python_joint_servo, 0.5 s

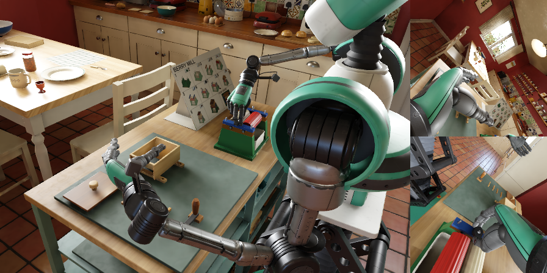R joints 90 76 -104 103 123 -61 -79, 394 -276 150, -1 -1 -100, -3 100 -1, 19, tips 10 28 124, 24 58 125, 10 65 127, -10 43 56, -22 42 51. L joints -2 0 42 125 86 -77 39, 409 280 322, 31 -95 8, -95 -30 12, 96, tips 15 12 123, 21 -106 124, 4 -106 125, -13 -107 122, -28 -104 102. Torso joints 316. Base. Camera -32 735 738, 42 -74 -52, -85 -52 5
right.servo_j([1.569, 1.328, -1.824, 1.794, 2.145, -1.071, -1.383])
right.gripper.move(0.019)
right.move_thumb(0.010, 0.028, 0.124)
right.move_index(0.024, 0.058, 0.125)
right.move_middle(0.010, 0.065, 0.127)
right.move_ring(-0.010, 0.043, 0.056)
right.move_little(-0.022, 0.042, 0.051)
left.servo_j([-0.041, -0.004, 0.726, 2.178, 1.496, -1.341, 0.687])
left.gripper.move(0.096)
left.move_thumb(0.015, 0.012, 0.123)
left.move_index(0.021, -0.106, 0.124)
left.move_middle(0.004, -0.106, 0.125)
left.move_ring(-0.013, -0.107, 0.122)
left.move_little(-0.028, -0.104, 0.102)
torso.move(0.316)
base.move(0.000, 0.000, 0.000)

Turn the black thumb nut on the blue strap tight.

right.servo_j([1.554, 1.480, -1.829, 1.985, 1.893, -0.772, -0.832])
right.gripper.move(0.000)
right.move_thumb(0.022, 0.052, 0.116)
right.move_index(0.022, 0.048, 0.121)
right.move_middle(0.005, 0.043, 0.116)
right.move_little(-0.021, 0.042, 0.051)
left.servo_j([-0.037, -0.003, 0.718, 2.176, 1.487, -1.338, 0.689])
